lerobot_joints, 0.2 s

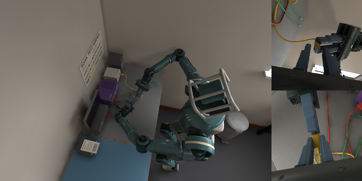R joints 93 63 -97 114 -78 48 -20, 464 -158 130, 26 57 -78, 91 -41 0, 14. L joints 82 7 -114 53 15 68 -26, 477 -125 123, -40 -91 -6, -4 -5 100, 26. Torso joints 356. Base. Camera 373 539 1271, 9 -54 -84, -98 -21 4
{"right_j1.pos": 93.1, "right_j2.pos": 63.4, "right_j3.pos": -96.9, "right_j4.pos": 114.4, "right_j5.pos": -78.0, "right_j6.pos": 48.4, "right_j7.pos": -20.2, "right_grip.pos": 13, "left_j1.pos": 81.9, "left_j2.pos": 6.9, "left_j3.pos": -113.6, "left_j4.pos": 53.0, "left_j5.pos": 14.7, "left_j6.pos": 68.4, "left_j7.pos": -25.7, "left_grip.pos": 24, "t1.pos": 356.1, "forward.pos": 0.0, "left.pos": 0.0, "turn_left.pos": 0.0}

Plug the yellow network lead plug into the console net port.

{"right_j1.pos": 93.2, "right_j2.pos": 63.5, "right_j3.pos": -97.0, "right_j4.pos": 114.4, "right_j5.pos": -78.7, "right_j6.pos": 48.2, "right_j7.pos": -19.1, "right_grip.pos": 0, "left_j1.pos": 82.0, "left_j2.pos": 8.3, "left_j3.pos": -113.6, "left_j4.pos": 52.7, "left_j5.pos": 14.2, "left_j6.pos": 70.0, "left_j7.pos": -25.5, "left_grip.pos": 24, "t1.pos": 356.1, "forward.pos": 0.1, "left.pos": 0.0, "turn_left.pos": 0.0}
